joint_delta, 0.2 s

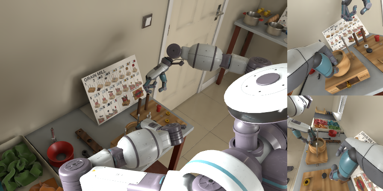R joints 93 63 -77 92 117 -66 -36, 678 -300 1002, -27 14 -95, 48 88 0, 22, tips 24 28 134, 25 87 136, 9 54 93. L joints 86 24 -98 129 9 -102 101, 540 -85 913, 26 -3 -96, -96 -1 -26, 6, tips 21 -44 152, 28 -69 154, 7 -72 154. Torso joints 496. Base. Camera -22 675 1992, 47 -59 -65, -72 -69 11

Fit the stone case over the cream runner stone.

R500500500500500500500501t500500500i500500500m500500500 L496500496497492503501494t508464484i501525488m500513494 B500500500
